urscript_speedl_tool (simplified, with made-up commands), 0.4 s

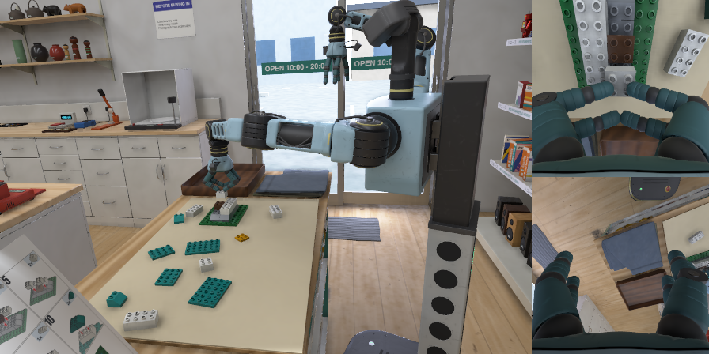R 265 92 1426, 0 100 0, -53 0 -85, 112, tips 19 -66 131, 19 66 131, -19 66 131, -19 -66 131. L -176 438 1193, 0 100 -2, -98 0 19, 12, tips 19 14 109, 19 -14 109, -19 -7 105, -19 7 105. Base. Camera 518, -2 31 95, 100 6 0

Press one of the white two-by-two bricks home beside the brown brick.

right: speedl(in_tool([0.000, 0.000, 0.000, 0.00, 0.00, 0.00]), a=5)
right: rq_move(0)
right: set_thumb([0.000, 0.000, 0.000])
right: set_index([0.000, 0.000, 0.000])
right: set_middle([0.000, 0.000, 0.000])
right: set_ring([0.000, 0.000, 0.000])
left: speedl(in_tool([-0.001, 0.000, 0.000, 0.00, 0.00, 0.00]), a=5)
left: rq_move(255)
left: set_thumb([0.000, 0.007, 0.005])
left: set_index([0.000, -0.010, 0.008])
left: set_middle([0.000, -0.009, 0.006])
left: set_ring([0.000, 0.009, 0.006])
set_base([0.000, 0.000, 0.000])
